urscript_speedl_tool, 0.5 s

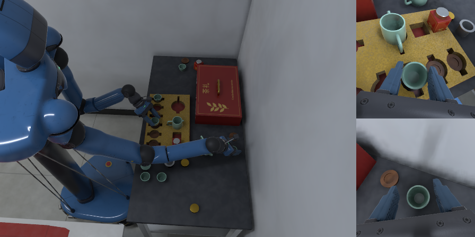R 293 1246 671, 62 71 34, 48 1 -88, 67. L -139 1235 835, 60 71 -37, -53 0 -85, 49. Base. Camera 1313, 0 82 57, 100 1 0

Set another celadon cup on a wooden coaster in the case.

speedl(in_tool([-0.003, 0.000, 0.002, 0.00, 0.00, 0.00]), a=5) # right
rq_move(72) # right
speedl(in_tool([-0.002, 0.001, 0.003, 0.00, 0.00, 0.00]), a=5) # left
rq_move(150) # left
set_base([0.000, 0.000, 0.000])
